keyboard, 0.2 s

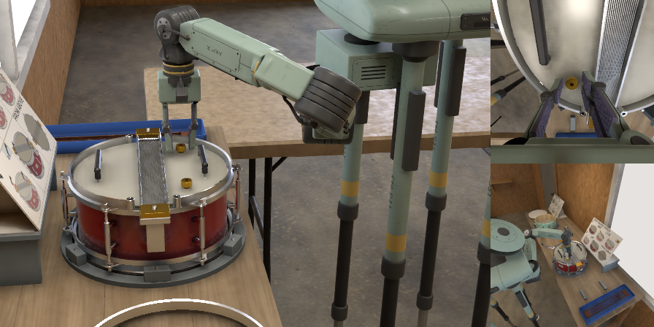R -130 657 1577, 0 100 0, -99 0 -14, 33. Base. Camera 1658, 0 41 91, 100 -1 0

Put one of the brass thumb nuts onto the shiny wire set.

> f4
